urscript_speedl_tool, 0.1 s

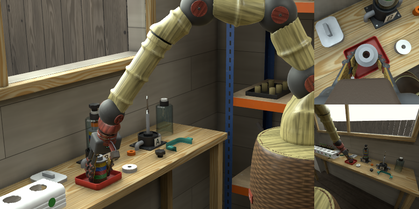R -214 661 1633, -23 89 40, 87 0 50, 53. Base. Camera 695, -1 25 97, 100 2 0

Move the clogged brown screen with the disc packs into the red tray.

speedl(in_tool([0.000, 0.000, 0.000, 0.00, 0.00, 0.00]), a=5)
rq_move(128)
set_base([0.000, 0.000, 0.00])
